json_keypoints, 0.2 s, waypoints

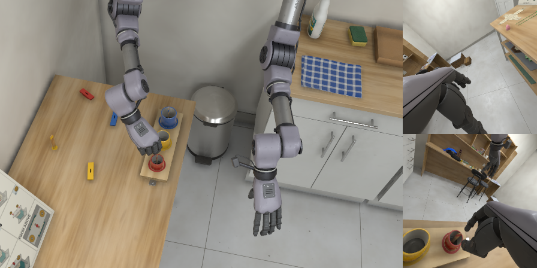R 310 -244 112, 3 11 -99, 80 60 9, 9, tips 15 30 124, 22 63 126, 5 44 74, -11 40 66, -27 38 59. L 621 29 202, 0 0 -100, -100 0 0, 96, tips 15 12 123, 26 -105 124, 5 -106 125, -16 -106 122, -40 -102 103. Base. Camera 1185 -339 1452, -56 16 -81, 15 98 10
{"right": {"points": [307.0, -257.3, 231.7, 298.7, -252.7, 111.2, 321.5, -235.6, 113.7], "thumb": [15.4, 29.6, 124.2], "index": [21.8, 62.9, 126.0], "middle": [5.0, 43.6, 73.8], "ring": [-11.3, 40.1, 65.9], "little": [-27.1, 37.8, 59.0]}, "left": {"points": [621.3, 28.8, 321.9, 563.2, 28.6, 201.9, 679.2, 28.8, 201.8], "thumb": [15.0, 12.0, 123.1], "index": [25.9, -105.4, 124.4], "middle": [5.0, -106.2, 125.3], "ring": [-16.1, -106.3, 121.7], "little": [-39.7, -102.0, 103.2]}, "base": [0.0, 0.0, 0.000]}

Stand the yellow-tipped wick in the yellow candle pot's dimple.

{"right": {"points": [295.7, -282.4, 233.8, 289.0, -275.6, 113.3, 315.7, -265.8, 115.8], "thumb": [15.3, 29.8, 124.1], "index": [21.9, 63.5, 125.5], "middle": [5.0, 43.7, 74.0], "ring": [-11.5, 40.4, 65.2], "little": [-27.1, 37.8, 59.1]}, "left": {"points": [621.4, 28.9, 322.0, 563.4, 28.8, 202.0, 679.4, 29.1, 202.0]}}
